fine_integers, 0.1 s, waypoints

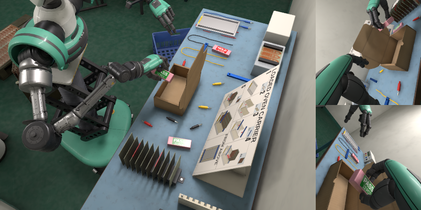R 490 -136 176, 51 15 -84, 39 84 39, 32, tips 16 23 124, 24 70 125, 6 69 125, -10 43 56, -22 42 51. L 489 134 181, 52 -15 -84, -39 83 -39, 96, tips 15 12 123, 23 -106 124, 6 -106 125, -10 -40 66, -21 -39 60. Base. Camera 583 -831 961, -9 56 -82, 99 12 -3
48969,-13578,17614,6768,25417,4009,3152,1560,2321,12419,2374,7046,12479,599,6900,12515,-995,4304,5588,-2170,4170,5122,48855,13438,18130,-6799,25311,-4025,9600,1514,1230,12299,2326,-10556,12428,596,-10622,12529,-971,-4006,6611,-2091,-3864,5993,0,0,0

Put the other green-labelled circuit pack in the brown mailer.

48983,-13599,17639,6763,25410,4003,1725,1552,3580,12140,2346,6662,12403,569,6015,12226,-1007,4333,5565,-2106,4089,5159,48874,13452,18087,-6835,25351,-4022,9600,1512,1199,12309,2308,-10569,12422,599,-10623,12529,-976,-4018,6594,-2067,-3805,6041,1,-150,-411
